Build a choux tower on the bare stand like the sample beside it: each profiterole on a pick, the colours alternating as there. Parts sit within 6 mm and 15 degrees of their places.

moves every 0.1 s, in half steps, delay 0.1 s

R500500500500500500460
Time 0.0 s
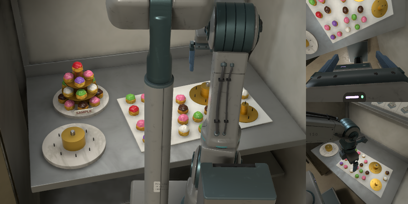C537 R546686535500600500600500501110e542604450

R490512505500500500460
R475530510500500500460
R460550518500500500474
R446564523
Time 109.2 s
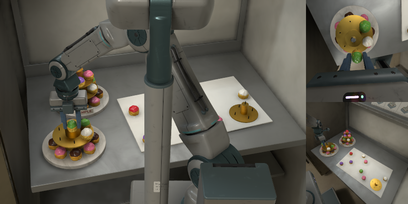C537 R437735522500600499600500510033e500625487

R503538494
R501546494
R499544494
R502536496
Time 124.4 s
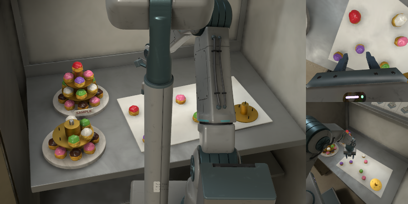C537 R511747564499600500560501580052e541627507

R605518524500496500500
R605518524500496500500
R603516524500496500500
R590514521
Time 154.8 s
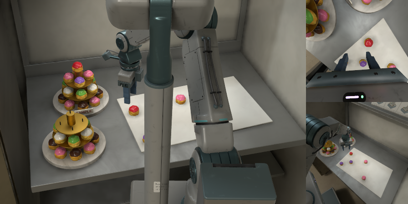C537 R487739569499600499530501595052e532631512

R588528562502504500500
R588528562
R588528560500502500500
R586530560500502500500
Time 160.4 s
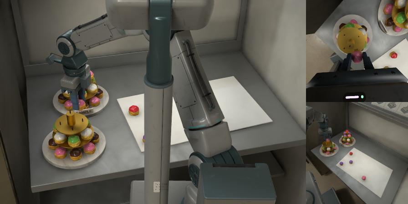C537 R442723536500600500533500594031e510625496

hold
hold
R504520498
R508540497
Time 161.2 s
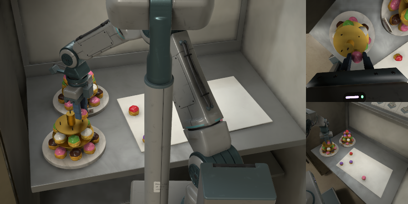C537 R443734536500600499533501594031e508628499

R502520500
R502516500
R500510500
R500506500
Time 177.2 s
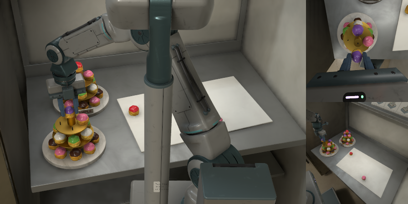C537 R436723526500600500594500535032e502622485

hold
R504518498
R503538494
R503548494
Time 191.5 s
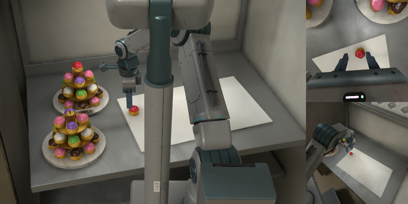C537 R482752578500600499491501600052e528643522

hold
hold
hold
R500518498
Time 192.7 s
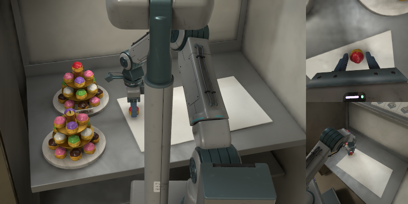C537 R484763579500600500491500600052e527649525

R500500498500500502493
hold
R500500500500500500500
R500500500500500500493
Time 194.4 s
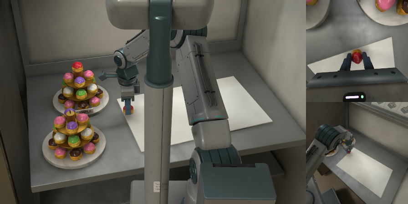C537 R473753570499600500491500600032e522641519

R434438440
R436438440
R436438442
R436438440
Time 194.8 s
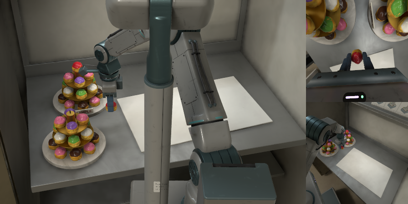C537 R459740557499600500491500600032e517633510

R434440440
R436440440
R436442440
R434444440
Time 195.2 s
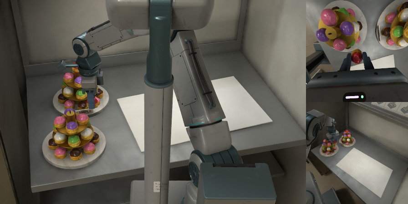C537 R445727544499600500491500600032e511628501

R436450442
R449462455
R465474467
R482486484
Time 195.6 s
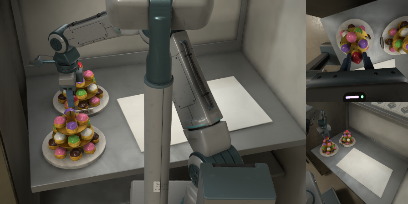C537 R433718534500600500491500600032e507627496

hold
R500500500
hold
R500504500
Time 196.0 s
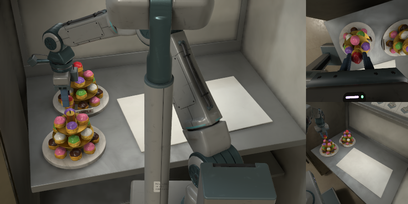C537 R432718533499600499491501600032e506627496

R506520501
R512536503
R510538501
R504528500
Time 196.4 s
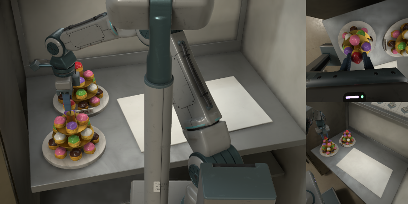C537 R434724533499600499491501600032e506628497

R500520500
R500516500
R500512500
R500506500
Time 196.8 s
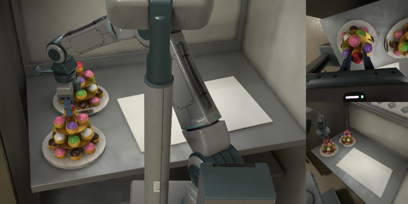C537 R434728533500600499491501600032e505629498

hold
hold
R500502500500500500518
hold
hold
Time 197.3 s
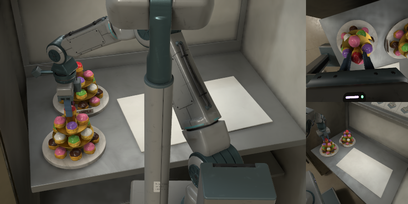C537 R434728533500600499491501600050e505629498

hold
R510488495500502502540
R527470487500508504540
R550456477501514508516
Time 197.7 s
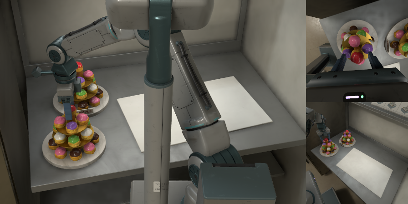C537 R435726533499600499492500600090e508626496

R569452469499518514500
R581454464500522516500
R585458462500522516500
R575466467499518512500
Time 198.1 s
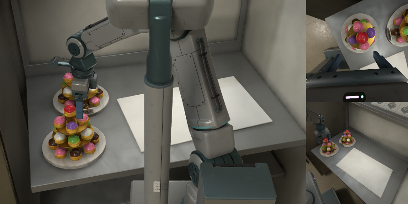C537 R451716526488599501507500600095e524613481

R558476474501514508500
R535486485500508504500
hold
R502498500
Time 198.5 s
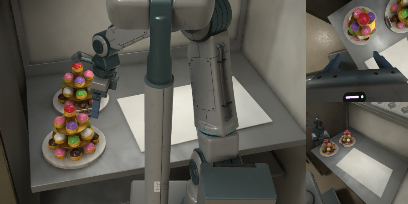C537 R461712521483598503516500599095e531608472

hold
hold
hold
hold
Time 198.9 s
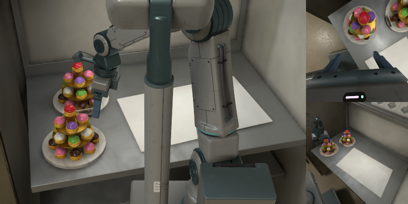C537 R461711521483599503516500599095e530608472

hold
hold
hold
hold
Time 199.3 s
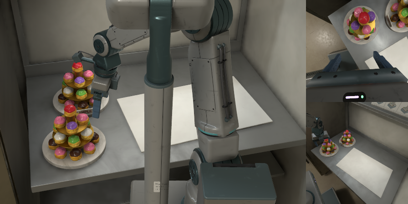C537 R461711521483599503516500599095e530608472

hold
hold
hold
hold
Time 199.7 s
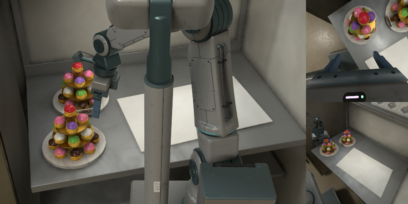C537 R461711521483599503516500599095e530608472

done
